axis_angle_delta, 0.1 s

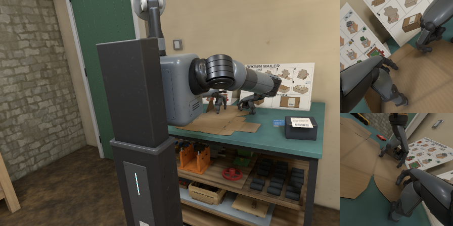R 711 -148 6, 9 16 -98, 40 90 18, 30, tips 17 14 108, 27 77 109, 6 44 75, -13 40 66. L 697 11 18, 1 0 -100, -100 2 -1, 55, tips 16 2 124, 28 -95 125, 6 -44 75, -13 -40 67. Base. Camera -664 -507 482, 79 54 -30, 53 -84 -10

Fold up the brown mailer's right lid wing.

right position: 0.4 0.6 0.0; rotation: 0.89 0.39 0.24 0.4; gripper: 2.9; thumb: 0.1 0.2 -0.1; index: 0.0 0.0 -0.1; middle: 0.0 0.0 0.0; ring: 0.0 0.0 0.0
left position: -0.1 0.1 -2.1; rotation: 0.48 0.87 -0.04 1.1; gripper: 5.2; thumb: 0.2 -0.3 0.0; index: 0.0 0.2 0.0; middle: 0.0 0.0 0.0; ring: 0.0 0.0 0.0
base: 0.0 0.0 0.0
